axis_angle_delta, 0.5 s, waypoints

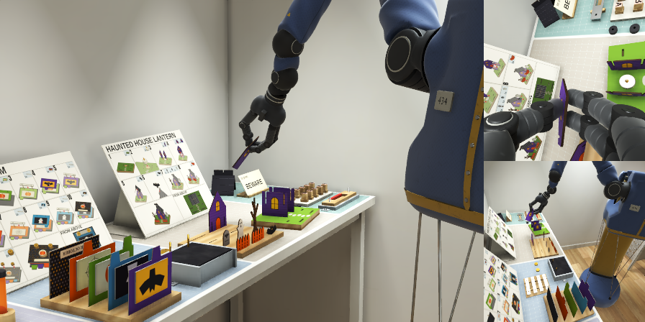R 208 -862 239, 10 -60 -80, -63 58 -51, 0, tips 0 -11 176, 15 10 177, -15 9 177. Base. Camera 1143 1125 551, -41 -90 -17, -91 41 0

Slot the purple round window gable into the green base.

position: -5.6 -2.4 0.4; rotation: 0.30 0.93 -0.21 26.3; thumb: 0.0 1.1 -0.5; index: 0.0 -0.8 -0.3; middle: 0.0 -0.8 -0.3
base: 0.0 0.0 0.0
